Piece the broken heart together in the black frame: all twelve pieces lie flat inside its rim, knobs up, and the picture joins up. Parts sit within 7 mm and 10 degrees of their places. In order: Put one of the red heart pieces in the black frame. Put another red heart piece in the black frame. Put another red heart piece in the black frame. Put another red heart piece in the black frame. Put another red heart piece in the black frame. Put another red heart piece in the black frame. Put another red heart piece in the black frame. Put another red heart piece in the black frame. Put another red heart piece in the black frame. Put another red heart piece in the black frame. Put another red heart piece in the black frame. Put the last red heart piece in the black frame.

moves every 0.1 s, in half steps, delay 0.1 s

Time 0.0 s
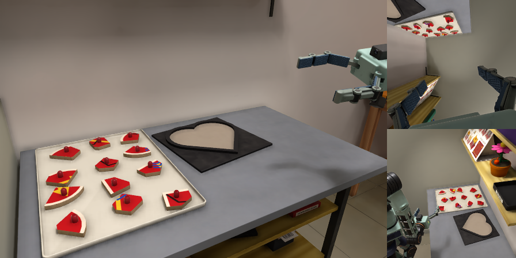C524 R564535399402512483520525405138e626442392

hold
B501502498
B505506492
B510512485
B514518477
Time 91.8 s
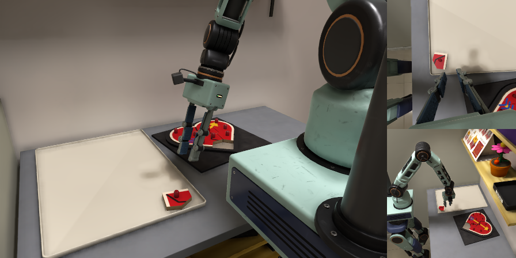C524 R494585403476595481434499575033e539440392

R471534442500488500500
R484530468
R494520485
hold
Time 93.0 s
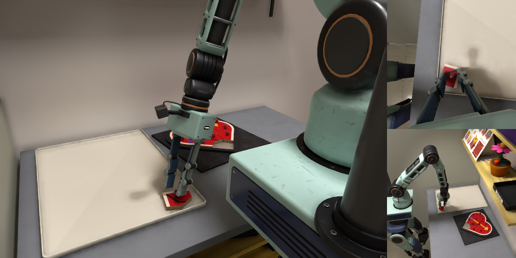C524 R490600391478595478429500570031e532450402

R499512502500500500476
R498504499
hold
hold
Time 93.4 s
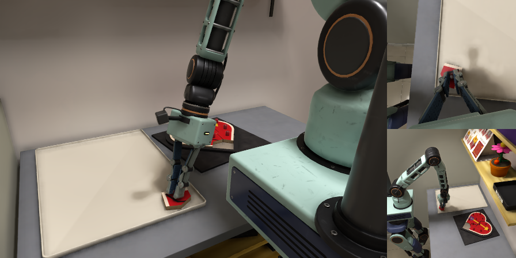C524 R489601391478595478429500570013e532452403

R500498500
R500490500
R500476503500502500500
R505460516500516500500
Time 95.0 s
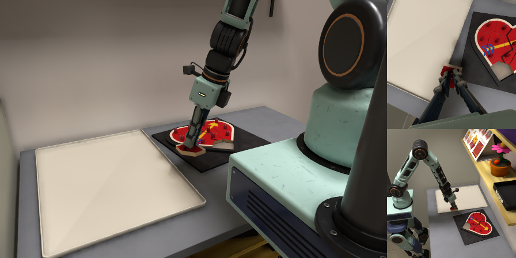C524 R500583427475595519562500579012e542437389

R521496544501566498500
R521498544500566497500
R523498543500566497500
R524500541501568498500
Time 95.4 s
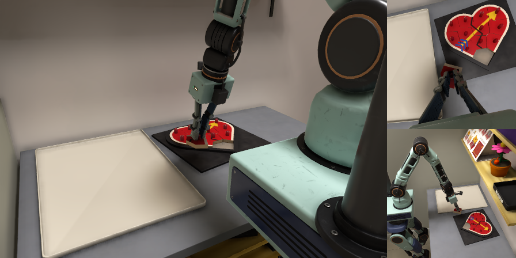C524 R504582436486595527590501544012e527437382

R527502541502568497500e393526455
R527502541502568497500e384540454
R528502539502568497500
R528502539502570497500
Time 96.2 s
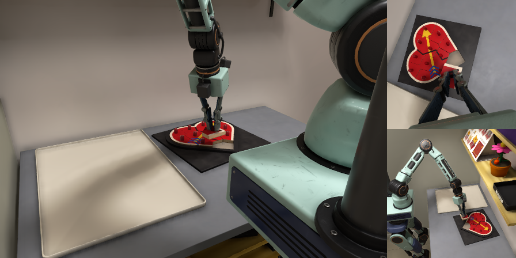C524 R517584453518595525580500440012e485462368

R534514528501568498500
R533520526503566500500
R534526521503564500500e480578535
R526530515500548500500
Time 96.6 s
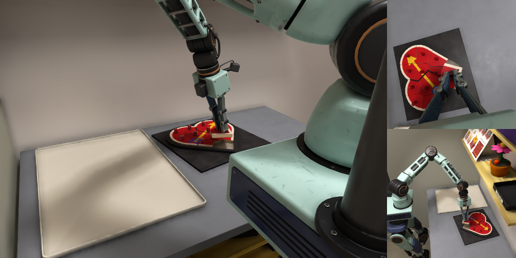C524 R524588458528595514544500410012e478480374

R515530509500530500500
R509522505502516501500
hold
hold
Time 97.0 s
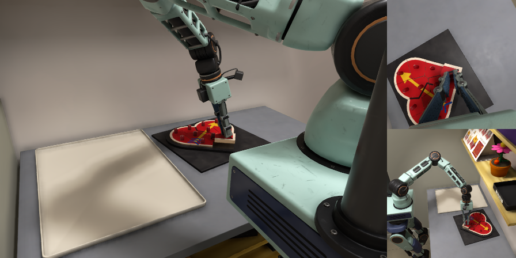C524 R525592459529595511534500406012e478486378

hold
R497506498
R494512498500502500500
R494518498
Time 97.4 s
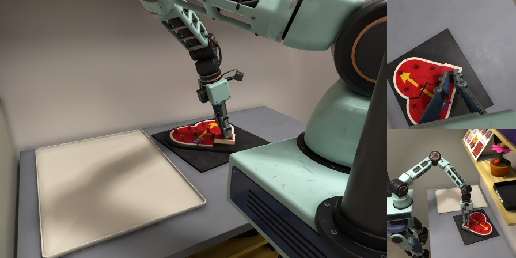C524 R524593459529595511534501406012e477486378

R498520499
R499514504
R497508508
R496508505
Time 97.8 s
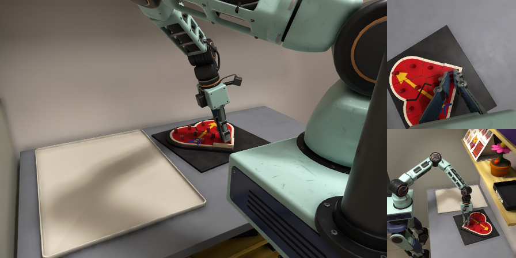C524 R524597460529595511533500406012e477488379

R499510502
R501510498
R501508498
R501504498
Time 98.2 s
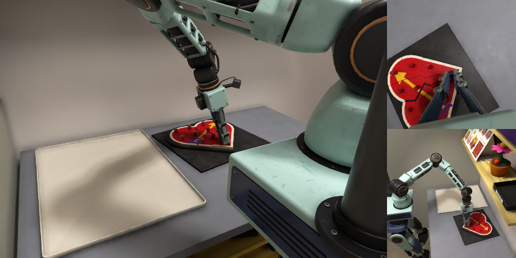C524 R524599459529595511534501406012e477490380

R501500498500500500512
hold
hold
hold
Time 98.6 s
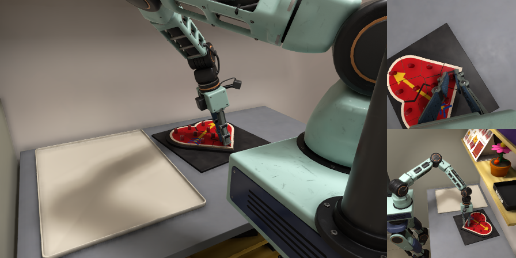C524 R524599459529595511534501406025e477489380

R500498500500500500508
R500484500
R501466496500500500540
R502444484500500500540e496468472
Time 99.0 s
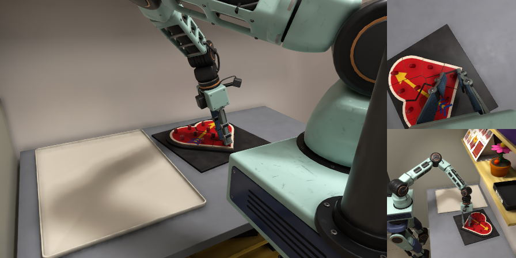C524 R524595459529595511533501406038e477487379

R506426469500500500540
R513420450500500500540
R517424435
R519438426500500497500
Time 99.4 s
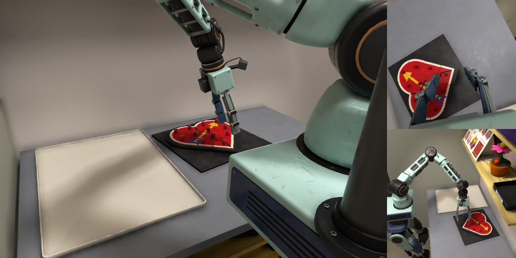C524 R527579449528595512534502406090e478474367

R519452426e499458433
R515468441e499474449
R511482460e500484467
R505494481e499494484
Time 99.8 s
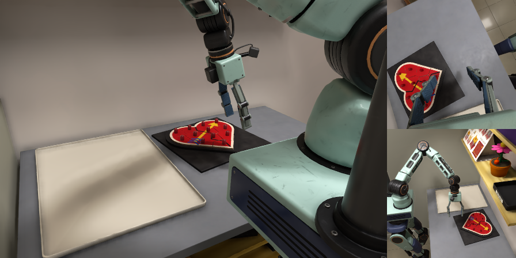C524 R530571435529595512534501406090e478466356

Re500502497
R500500500
hold
R500500500
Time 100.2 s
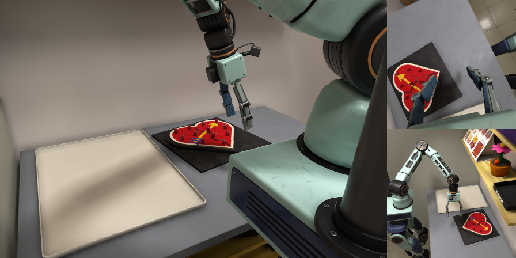C524 R530571435529595511534501406090e478466355

hold
hold
hold
hold
hold
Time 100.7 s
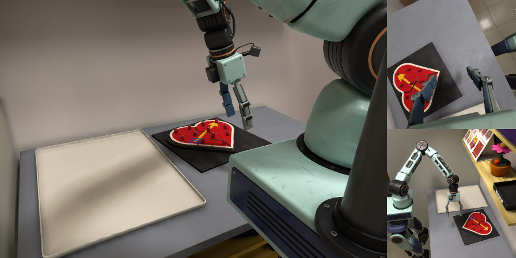C524 R530571435529595511534501406090e478466355

hold
hold
hold
hold
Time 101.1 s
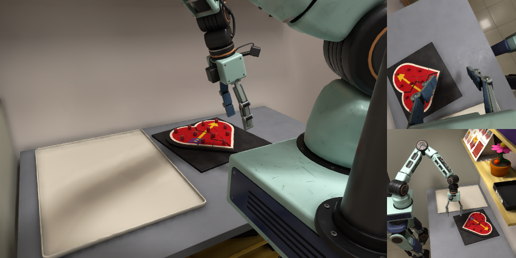C524 R530571435529595511534501406090e478466355

done
